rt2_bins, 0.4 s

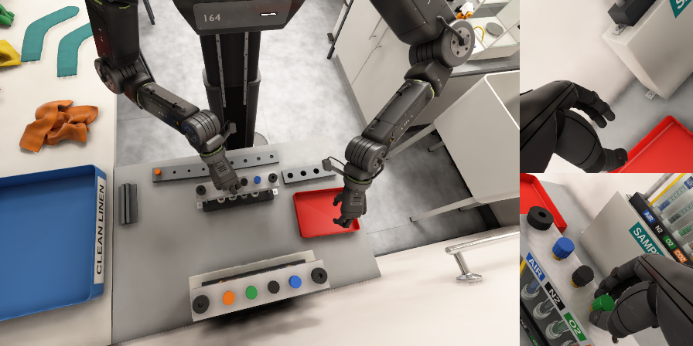R 368 -78 172, 4 2 -100, 94 34 5, 12, tips 14 28 104, 21 53 105, 6 53 104, -9 36 47, -18 35 43. L 511 204 193, 0 0 -100, -99 17 0, 34, tips 13 -16 104, 20 -63 106, 6 -63 105, -9 -34 55, -18 -33 50. Base. Camera 591 -86 829, -34 14 -93, 20 98 8

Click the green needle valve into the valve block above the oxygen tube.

0 128 128 136 128 128 128 204 127 109 135 130 139 131 129 138 131 128 128 128 128 128 128 128 128 128 128 128 128 148 128 128 128 128 128 128 128 128 128 128 128 128 128 128 128 128 128 128
